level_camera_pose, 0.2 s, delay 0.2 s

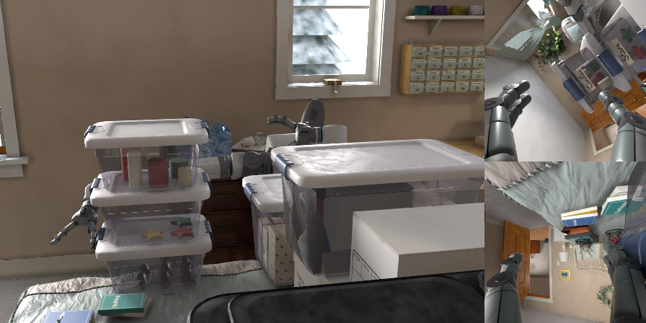R -591 736 1639, -9 44 -89, 99 0 -10, 125, tips 0 -75 146, 12 66 150, -12 69 149. L 106 395 1817, -100 0 6, -4 74 -68, 105, tips 0 61 146, 12 -61 146, -12 -61 146. Camera 911, 0 26 96, 100 1 0
R352684660491544411599500490125t500500500i500500500m500500500 L526599704400500506496574432105t500500500i500500500m500500500

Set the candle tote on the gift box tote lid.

R369685657510544411599500512126i500517492m500509496 L527595704400495502495579438105
